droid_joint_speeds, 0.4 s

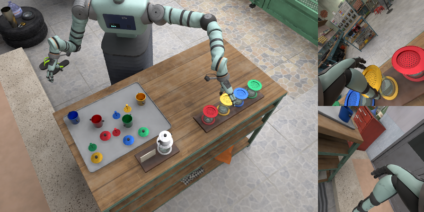R joints 14 22 21 137 64 -132 66, 425 -366 794, 0 0 -100, 94 -33 0, 81, tips 13 -10 103, 18 89 104, 3 90 105. L joints 67 96 -61 72 95 -68 70, 554 640 888, -2 -3 -100, -66 -75 4, 80, tips 4 -13 106, 18 -110 90, 3 -101 104. Torso joints 147. Base. Camera 1384 381 1961, -57 -6 -82, -11 99 0

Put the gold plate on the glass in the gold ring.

[0.00, 0.00, 0.00, 0.00, 0.00, 0.00, 0.00, 0.00, 0.000, 0.000, 0.000, 0.000, 0.000, 0.000, 0.000, 0.000, 0.000, -0.09, -0.03, -0.03, 0.03, -0.08, 0.13, 0.04, 0.20, 0.000, 0.000, 0.000, 0.000, 0.000, 0.000, 0.000, 0.000, 0.000, 0.000, 0.000, 0.000, 0.000]
